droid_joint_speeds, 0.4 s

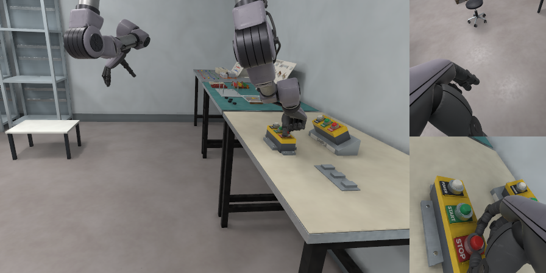R joints -27 19 92 1 -30 28, 299 -412 861, 0 1 -100, 97 -25 0, 14, tips 15 25 108, 23 65 109, 5 43 73, -11 40 65, -27 37 58. L joints -27 -4 126 -30 -96 123, 251 345 1023, 40 -8 -92, 49 -82 28, 96, tips 15 12 123, 26 -105 124, 5 -106 125, -16 -106 122, -40 -102 103. Torso joints 679. Base. Camera -776 -497 1211, 87 36 -34, 39 -92 4

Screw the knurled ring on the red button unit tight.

[0.19, -0.37, -0.15, -1.17, -0.80, 1.88, 1.00, 0.001, 0.010, -0.003, 0.000, -0.004, -0.002, 0.000, 0.000, -0.007, 0.000, 0.000, -0.006, 0.000, 0.000, -0.004, 0.00, 0.00, 0.00, 0.00, 0.00, 0.00, 0.00, 0.000, 0.000, 0.000, 0.000, 0.000, 0.000, 0.000, 0.000, 0.000, 0.000, 0.000, 0.000, 0.000, 0.000, 0.000, 0.000, 0.000, 0.000, 0.000]
